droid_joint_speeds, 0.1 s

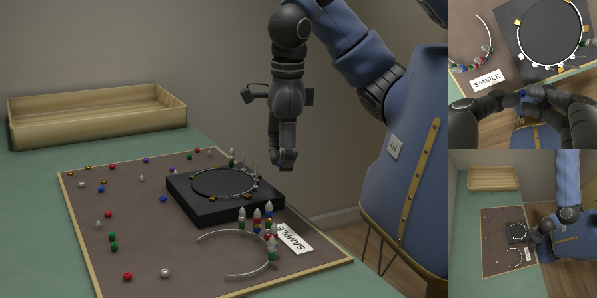R joints 141 18 -102 127 -60 40 -51, 470 63 893, 0 1 -100, -24 -97 -1, 3, tips 0 -14 158, 15 14 160, -15 8 159. Torso joints 336. Base. Camera 767 856 1262, -20 -91 -37, -98 22 0

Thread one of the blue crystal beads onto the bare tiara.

[0.10, 0.33, -0.12, 0.03, -0.18, 0.11, 0.34, 1.00, 0.000, 0.000, 0.000, 0.000, 0.000, 0.000, 0.000, 0.000, 0.000, -0.002, 0.000, 0.000, 0.00]
